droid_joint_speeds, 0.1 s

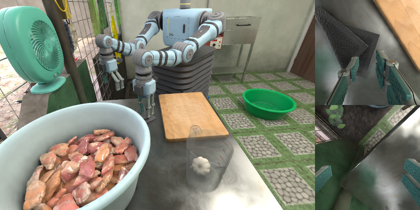R joints 60 -12 55 -7 -115 8, 527 -114 86, 0 0 -100, 0 100 0, 120. L joints 65 -5 38 -2 -101 11, 563 168 62, 3 0 -100, -13 99 0, 32. Torso joints 243. Camera 967 597 463, -63 -56 -54, -65 76 -3

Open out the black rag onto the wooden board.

[0.00, 0.00, 0.01, 0.00, 0.00, 0.00, 0.00, -0.01, 0.05, -0.16, 0.07, 0.34, -0.59, 0.73, 0.000]
